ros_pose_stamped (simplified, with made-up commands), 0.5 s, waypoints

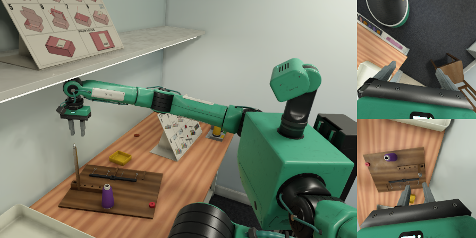R 801 -316 316, 0 0 -100, 99 -10 0, 33. L 433 489 426, 0 0 -100, 0 100 0, 110. Base. Camera 491 679 881, -11 -89 -43, -99 8 8
right_pose: {position: {x: 0.8012, y: -0.3160, z: 0.3156}, orientation: {x: -0.743, y: -0.670, z: 0.002, w: 0.000}}
right_gripper: {position: 0.0330}
left_pose: {position: {x: 0.4333, y: 0.4892, z: 0.4265}, orientation: {x: 0.000, y: -1.000, z: 0.000, w: 0.001}}
left_gripper: {position: 0.1100}
base: {forward: 0.0000, left: 0.0000, turn_left: 0.000}

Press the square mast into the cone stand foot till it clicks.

right_pose: {position: {x: 0.8178, y: -0.3072, z: 0.3001}, orientation: {x: -0.742, y: -0.670, z: -0.001, w: -0.004}}
left_pose: {position: {x: 0.4330, y: 0.4890, z: 0.4266}, orientation: {x: 0.000, y: -1.000, z: 0.000, w: 0.001}}
base: {forward: 0.0001, left: 0.0001, turn_left: 0.000}
